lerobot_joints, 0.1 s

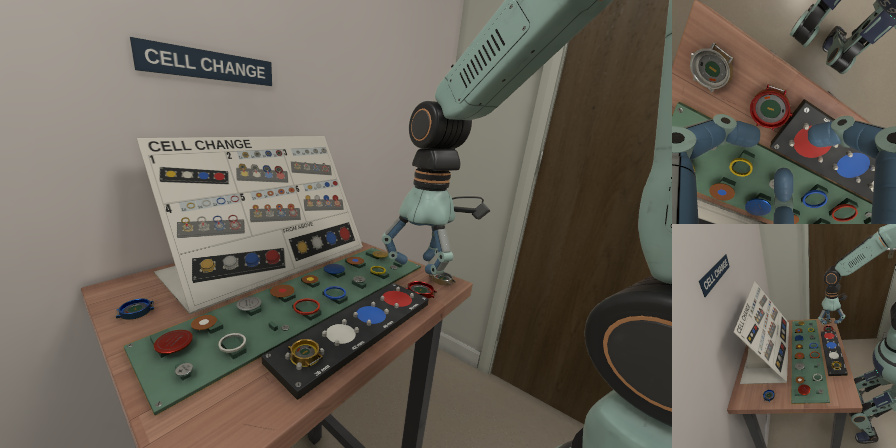R joints 19 -9 129 6 49 -116, 287 -92 927, 1 1 -100, -7 100 1, 46, tips 0 -31 132, 27 16 133, -27 15 133. Torso joints 155. Base. Camera 27 396 1179, 67 -67 -31, -70 -71 3
{"j1.pos": 18.6, "j2.pos": -9.3, "j3.pos": 128.9, "j4.pos": 5.6, "j5.pos": 49.4, "j6.pos": -115.7, "grip.pos": 32, "thumb_x.pos": 0.0, "thumb_y.pos": -31.0, "thumb_z.pos": 132.1, "index_x.pos": 26.7, "index_y.pos": 15.7, "index_z.pos": 132.7, "middle_x.pos": -26.7, "middle_y.pos": 15.1, "middle_z.pos": 132.8, "t1.pos": 154.7, "forward.pos": 0.0, "left.pos": 0.0, "turn_left.pos": 0.0}

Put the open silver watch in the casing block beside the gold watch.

{"j1.pos": 28.5, "j2.pos": -5.7, "j3.pos": 125.9, "j4.pos": 7.3, "j5.pos": 49.5, "j6.pos": -108.6, "grip.pos": 32, "thumb_x.pos": 0.0, "thumb_y.pos": -30.5, "thumb_z.pos": 132.1, "index_x.pos": 26.0, "index_y.pos": 15.4, "index_z.pos": 132.7, "middle_x.pos": -26.8, "middle_y.pos": 15.0, "middle_z.pos": 132.7, "t1.pos": 154.7, "forward.pos": -0.2, "left.pos": -0.1, "turn_left.pos": 0.0}
